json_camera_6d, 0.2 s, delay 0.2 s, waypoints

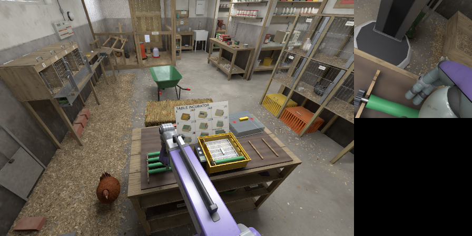R -40 264 849, 4 53 84, -8 84 -53, 27, tips 15 26 122, 23 68 123, 6 68 123, -9 32 79, -18 32 70. Base. Camera 1696, 0 -79 -62
{"arm": {"position": [-0.040, 0.264, 0.849], "rotation": [0.996, 0.049, -0.075, -0.082, 0.844, -0.530], "gripper": 0.027, "thumb": [0.015, 0.026, 0.122], "index": [0.023, 0.068, 0.123], "middle": [0.006, 0.068, 0.123], "ring": [-0.009, 0.032, 0.079], "little": [-0.018, 0.032, 0.070]}, "base": [0.000, 0.000, 0.000]}

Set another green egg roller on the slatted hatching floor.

{"arm": {"position": [-0.072, 0.284, 0.860], "rotation": [0.987, -0.102, 0.125, 0.154, 0.827, -0.541], "gripper": 0.027, "thumb": [0.015, 0.026, 0.122], "index": [0.023, 0.068, 0.123], "middle": [0.006, 0.068, 0.123], "ring": [-0.009, 0.031, 0.078], "little": [-0.018, 0.032, 0.071]}, "base": [0.000, 0.000, 0.000]}
